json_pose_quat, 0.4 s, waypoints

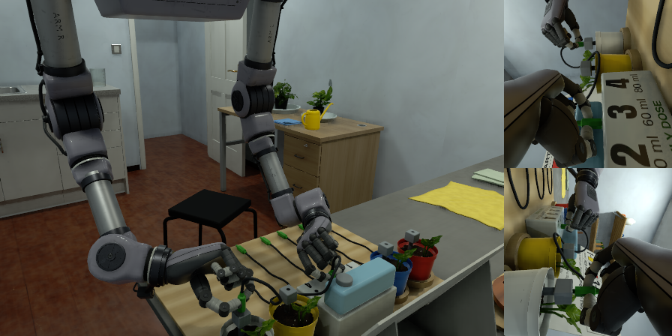R 315 -37 143, 85 30 -44, -15 92 35, 1, tips 13 33 108, 22 54 109, 5 45 63, -12 43 56, -28 40 50. L 308 175 100, 90 -5 -43, -12 93 -36, 1, tips 13 -33 108, 22 -54 109, 5 -45 63, -12 -43 56, -28 -40 51. Base. Camera 722 -318 541, -77 54 -32, 57 82 1
{"right": {"position": [0.315, -0.037, 0.143], "rotation": [0.495, 0.023, 0.847, 0.193], "gripper": 0.001, "thumb": [0.013, 0.033, 0.108], "index": [0.022, 0.054, 0.109], "middle": [0.005, 0.045, 0.063], "ring": [-0.012, 0.043, 0.056], "little": [-0.028, 0.040, 0.050]}, "left": {"position": [0.308, 0.175, 0.100], "rotation": [0.519, -0.148, 0.833, -0.121], "gripper": 0.001, "thumb": [0.013, -0.033, 0.108], "index": [0.022, -0.054, 0.109], "middle": [0.005, -0.045, 0.063], "ring": [-0.012, -0.043, 0.056], "little": [-0.028, -0.040, 0.051]}, "base": [0.000, 0.000, 0.000]}

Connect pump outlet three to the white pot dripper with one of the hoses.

{"right": {"position": [0.313, -0.038, 0.134], "rotation": [0.494, 0.022, 0.848, 0.192], "gripper": 0.000, "thumb": [0.017, 0.046, 0.102], "index": [0.020, 0.041, 0.101], "middle": [0.005, 0.044, 0.064], "ring": [-0.011, 0.041, 0.057], "little": [-0.027, 0.040, 0.051]}, "left": {"position": [0.307, 0.174, 0.093], "rotation": [0.518, -0.147, 0.834, -0.119], "gripper": 0.000, "thumb": [0.018, -0.046, 0.102], "index": [0.021, -0.042, 0.101], "middle": [0.005, -0.044, 0.063], "little": [-0.027, -0.040, 0.051]}}
